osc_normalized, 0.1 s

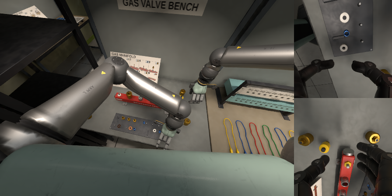R 517 -290 178, -1 1 -100, -100 -2 1, 55, tips 0 -37 144, 23 35 146, 0 36 147, -23 36 147. L 291 -116 92, 0 -1 -100, 91 -42 0, 30, tips 0 25 128, 23 -101 130, 0 -23 130, -23 -102 129. Base. Head 2 57. Camera 126 2 752, 54 2 -84, 4 -100 0

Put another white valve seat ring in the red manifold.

[0.000, 0.000, 0.000, 0.000, 0.000, 0.000, 0.12, 0.000, 0.000, 0.000, 0.000, 0.000, 0.000, 0.000, 0.000, 0.000, 0.000, 0.000, 0.000, -0.002, -0.001, -0.103, 0.000, 0.000, 0.000, 0.51, 0.000, 0.000, 0.000, 0.000, 0.000, 0.000, 0.000, 0.000, 0.000, 0.000, 0.000, 0.000, 0.000, 0.000, 0.000, 0.000, 0.000]
